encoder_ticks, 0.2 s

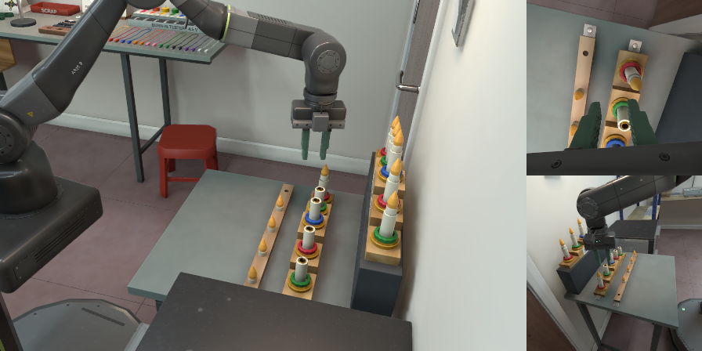R joints 59 54 50 0 76 97, 342 -598 157, 0 -1 -100, 41 -91 1, 30. Torso joints 420. Base. Camera -545 -816 680, 78 30 -54, 38 -93 4
2720,2658,2617,2047,2912,3148,30,420,0,0,2048

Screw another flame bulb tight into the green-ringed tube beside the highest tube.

2727,2629,2704,2049,2854,2833,30,420,0,0,2048
